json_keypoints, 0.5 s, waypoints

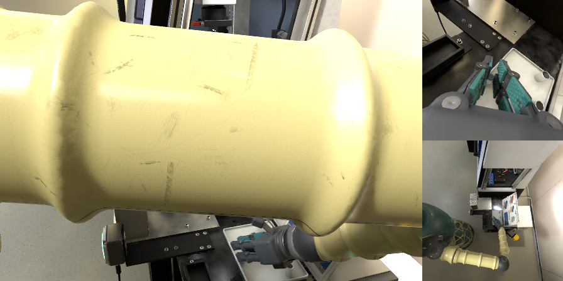R 641 -49 52, -10 78 -61, 99 13 0, 13. Camera 205 -518 630, 53 74 -41, 81 -59 0
{"arm": {"points": [652.8, -142.4, 125.4, 624.4, -50.7, 51.6, 657.2, -46.4, 51.7]}}

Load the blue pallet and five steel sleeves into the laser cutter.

{"arm": {"points": [676.6, -106.4, 212.5, 651.8, -14.3, 138.4, 677.8, -11.0, 138.5]}}
